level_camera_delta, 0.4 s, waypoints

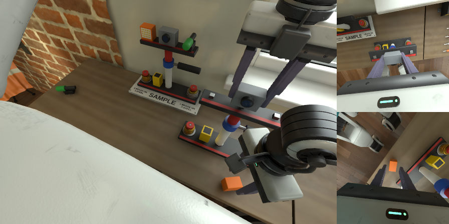R 187 438 94, 0 100 0, -8 0 100, 47. L 178 253 229, 0 100 0, 91 0 -42, 57. Base. Head 28 54. Camera 514, 0 81 59, 100 0 0

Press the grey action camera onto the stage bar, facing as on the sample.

R500500500 L500515500500500500490 B500500500
